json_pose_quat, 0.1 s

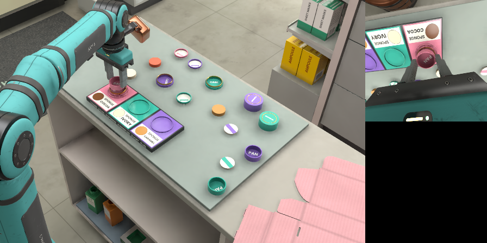R 575 232 78, 0 0 -100, 0 100 0, 46. Base. Camera -144 -603 1014, 55 44 -72, 64 -77 2
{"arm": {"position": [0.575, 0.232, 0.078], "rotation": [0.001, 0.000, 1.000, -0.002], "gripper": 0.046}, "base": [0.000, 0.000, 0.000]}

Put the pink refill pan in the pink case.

{"arm": {"position": [0.575, 0.232, 0.073], "rotation": [0.001, 0.000, 1.000, -0.003], "gripper": 0.042}}
